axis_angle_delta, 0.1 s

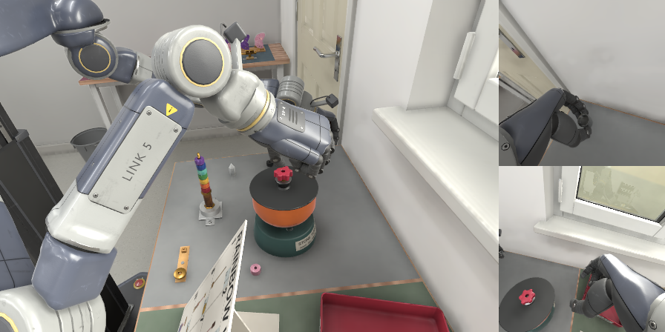R 570 -76 311, 0 37 -93, 100 0 0, 29, tips 15 16 124, 15 77 125, 7 44 74, -10 40 66, -21 39 59. L 667 352 77, 22 -13 -97, -54 -84 -1, 19, tips 15 -28 124, 24 -63 126, 6 -62 124, -10 -41 57, -21 -41 52. Base. Camera 562 -464 585, -15 80 -58, 99 13 -8

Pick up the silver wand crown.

right position: 0.0 0.0 1.2; rotation: 0.48 0.74 0.46 0.1; gripper: 2.9; thumb: 0.0 0.0 0.0; index: 0.0 -0.1 0.0; middle: 0.0 0.0 0.0; ring: 0.0 0.0 -0.1; little: 0.0 0.0 0.0
left position: -1.5 -2.9 2.5; rotation: 0.00 0.01 -1.00 9.0; gripper: 0.4; thumb: 0.2 -1.5 -0.4; index: -0.2 0.9 -0.3; middle: 0.0 0.5 -0.2; ring: 0.0 0.0 0.0; little: 0.0 0.0 0.0
base: 0.0 0.0 0.0
